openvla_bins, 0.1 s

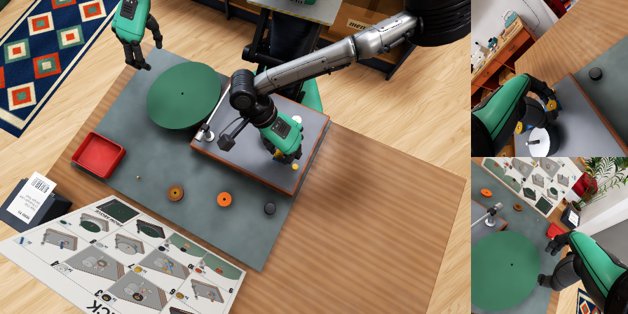R -204 -249 657, 6 29 95, -47 85 -23, 48, tips 15 15 125, 24 79 126, 7 79 125, -10 40 66, -21 39 59. L 108 -8 675, 6 29 95, -86 -46 19, 15, tips 15 -32 124, 24 -62 126, 6 -62 126, -10 -43 56, -22 -41 51. Base. Camera 1588, -6 -30 -95

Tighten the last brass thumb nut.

128 128 128 128 128 128 129 128 128 128 128 128 128 128 128 128 128 128 128 128 128 128 128 128 128 131 141 168 1 128 128 128 128 128 128 128 128 128 128 128 128 128 128 128 128 128 128
